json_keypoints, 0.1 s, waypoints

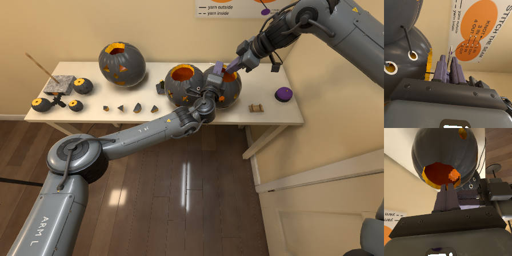R 640 -271 225, 38 37 -85, -84 52 -14, 4. L 660 -228 227, 86 -51 2, -7 -8 99, 13. Base. Camera 222 -15 632, 45 -11 -89, -24 -97 0
{"right": {"points": [595.1, -315.6, 327.0, 650.2, -277.4, 226.8, 630.2, -264.9, 223.4]}, "left": {"points": [556.5, -167.2, 224.4, 658.7, -229.4, 243.5, 661.1, -226.7, 210.4]}, "base": [0.0, 0.0, 0.000]}

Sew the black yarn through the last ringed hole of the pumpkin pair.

{"right": {"points": [594.7, -315.8, 327.7, 648.6, -276.5, 227.3, 631.5, -266.0, 224.3]}, "left": {"points": [548.5, -162.1, 224.4, 650.7, -224.3, 243.5, 653.1, -221.7, 210.4]}, "base": [0.0, 0.1, 0.000]}
